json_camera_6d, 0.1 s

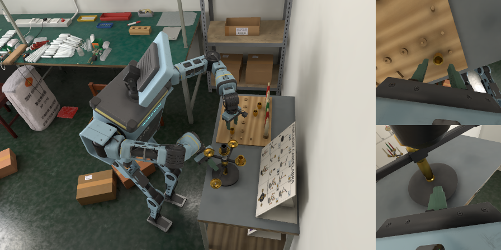R 154 240 1680, 65 76 -6, -72 58 -39, 0. L 262 1 1809, 12 67 73, -76 54 -37, 49. Base. Camera 1445, -12 -67 -73
{"right": {"position": [0.154, 0.240, 1.680], "rotation": [0.260, -0.298, -0.918, -0.718, 0.576, -0.391], "gripper": 0.000}, "left": {"position": [0.262, 0.001, 1.809], "rotation": [0.642, 0.508, -0.575, -0.757, 0.540, -0.368], "gripper": 0.049}, "base": [0.000, 0.000, 0.000]}

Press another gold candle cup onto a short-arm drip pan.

{"right": {"position": [0.155, 0.242, 1.682], "rotation": [0.266, -0.293, -0.918, -0.718, 0.575, -0.392], "gripper": 0.000}, "left": {"position": [0.264, 0.009, 1.818], "rotation": [0.637, 0.519, -0.570, -0.762, 0.534, -0.366], "gripper": 0.049}, "base": [0.000, 0.000, 0.000]}
